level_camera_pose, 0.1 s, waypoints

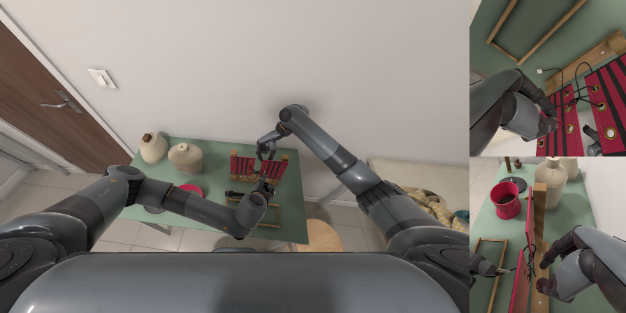R 135 580 384, 4 87 -50, -86 29 43, 5, tips 17 32 123, 25 62 125, 6 44 75, -13 40 66. L 122 582 292, 32 13 94, -27 -94 23, 0, tips 16 -37 124, 24 -52 125, 6 -44 72, -13 -40 64. Head 0 56. Camera 1575, 0 83 56, 100 0 0
R534645346504587450414529543005t500500500i500500500m500500500r500500500 L530646323532513594473406523000t500500500i500500500m500500500r500500500 E500500

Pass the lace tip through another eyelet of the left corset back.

R533645345505587450414529542005t500499500 L531646323533513593473407523000t501497499i500503499 E498501
